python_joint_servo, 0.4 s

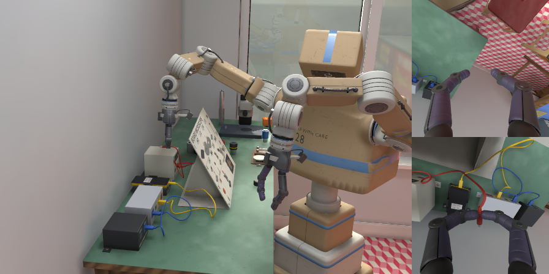R joints 138 48 -128 91 -78 28 72, 436 -396 201, 12 9 -99, 54 83 14, 3, tips 0 -11 129, 0 9 130. L joints 130 8 -119 73 -72 34 49, 500 157 231, 17 -4 -98, 26 97 0, 40, tips 0 28 146, 0 -28 147. Torso joints 402. Base. Camera 1339 877 785, -61 -72 -33, -76 65 1
right.servo_j([2.404, 0.838, -2.230, 1.591, -1.361, 0.482, 1.259])
right.gripper.move(0.003)
right.move_thumb(0.000, -0.011, 0.129)
right.move_index(0.000, 0.009, 0.130)
left.servo_j([2.275, 0.146, -2.072, 1.269, -1.261, 0.593, 0.849])
left.gripper.move(0.040)
left.move_thumb(0.000, 0.028, 0.146)
left.move_index(0.000, -0.028, 0.147)
torso.move(0.402)
base.move(0.000, 0.000, 0.000)

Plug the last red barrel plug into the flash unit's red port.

right.servo_j([2.365, 0.818, -2.245, 1.497, -1.338, 0.494, 1.214])
right.gripper.move(0.000)
right.move_thumb(0.000, 0.008, 0.115)
right.move_index(0.000, -0.021, 0.103)
left.servo_j([2.275, 0.145, -2.073, 1.268, -1.260, 0.593, 0.848])
left.move_thumb(0.000, 0.029, 0.146)
